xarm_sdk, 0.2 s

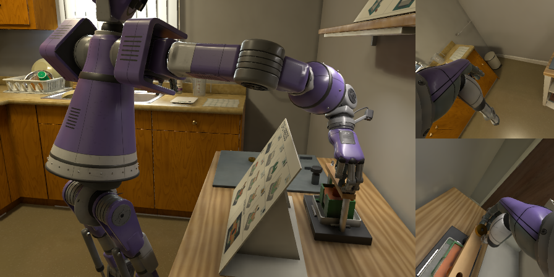R 185 -670 1014, 1 1 -100, -83 -56 -1, 15, tips 7 31 123, 24 63 125, 7 59 124, -10 43 56. L 462 228 1122, 0 0 -100, -100 0 0, 96, tips 15 12 123, 21 -106 124, 4 -106 125, -13 -107 122. Base. Camera -619 -858 1356, 75 59 -29, 62 -79 2
right.set_servo_cartesian([185.3, -670.3, 1013.5, -179.2, 0.4, -56.1])
right.set_gripper_position(131)
right.move_thumb(7.3, 31.2, 122.8)
right.move_index(24.3, 63.0, 125.0)
right.move_middle(6.6, 58.9, 123.6)
right.move_ring(-9.8, 42.6, 55.8)
left.set_servo_cartesian([462.3, 228.1, 1122.0, -179.8, -0.1, -89.9])
left.set_gripper_position(850)
left.move_thumb(15.0, 12.0, 123.1)
left.move_index(21.1, -105.7, 124.2)
left.move_middle(4.0, -106.2, 125.3)
left.move_ring(-12.6, -106.9, 121.5)
base.move(0.0, 0.0, 0.0)

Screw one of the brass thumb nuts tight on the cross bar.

right.set_servo_cartesian([187.9, -672.2, 1013.5, -179.2, 0.4, -66.1])
right.set_gripper_position(0)
right.move_thumb(26.4, 62.1, 109.8)
right.move_index(20.9, 45.3, 118.2)
right.move_middle(5.7, 48.5, 118.1)
right.move_ring(-9.8, 42.7, 55.6)
left.set_servo_cartesian([463.3, 227.2, 1121.6, -179.9, 0.0, -89.9])
base.move(0.1, -0.1, 0.0)
